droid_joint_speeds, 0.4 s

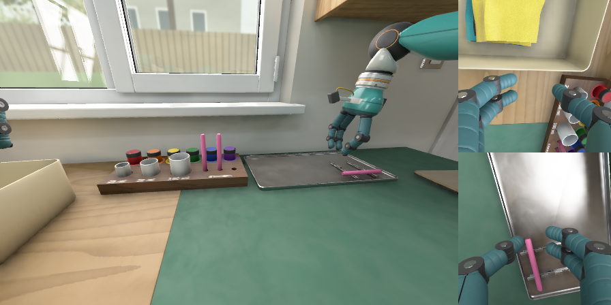R joints 60 71 -44 79 90 -87 34, 518 -398 94, 7 15 -99, 97 -26 2, 26, tips 0 -22 146, 12 21 147, -12 21 147. L joints 103 81 -91 116 -85 72 56, 446 264 163, 18 -1 -98, 98 0 18, 42, tips 0 30 145, 12 -29 147, -12 -29 147. Torso joints 481. Base. Head -12 22. Camera 199 -19 233, 91 -19 -37, -21 -98 0

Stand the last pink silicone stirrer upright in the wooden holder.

[0.06, 0.01, -0.18, 0.02, -0.30, -0.14, -0.19, 0.79, 0.000, 0.000, 0.000, 0.000, 0.000, 0.000, 0.000, 0.000, 0.000, 0.00, 0.00, 0.00, 0.00, 0.00, 0.00, 0.00, 0.67, 0.000, 0.000, 0.000, 0.000, 0.000, 0.000, 0.000, 0.000, 0.000, 0.000, 0.000, 0.000, 0.000, 0.00, 0.00]
